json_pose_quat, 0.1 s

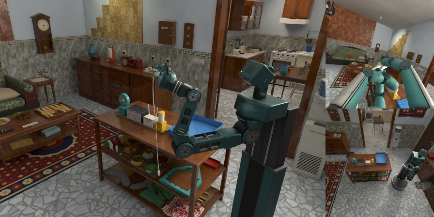R 453 -296 765, 7 -97 25, -96 -13 -25, 20, tips 0 30 107, 11 6 149, -11 6 150. Base. Camera 991 704 1040, -47 -79 -39, -87 50 3
{"arm": {"position": [0.453, -0.296, 0.765], "rotation": [0.459, 0.389, -0.473, 0.644], "gripper": 0.020, "thumb": [0.000, 0.030, 0.107], "index": [0.011, 0.006, 0.149], "middle": [-0.011, 0.006, 0.150]}, "base": [0.000, 0.000, 0.000]}

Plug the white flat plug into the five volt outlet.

{"arm": {"position": [0.454, -0.296, 0.765], "gripper": 0.023, "index": [-0.013, -0.007, 0.131], "middle": [0.013, -0.007, 0.131]}, "base": [0.003, 0.000, -0.003]}
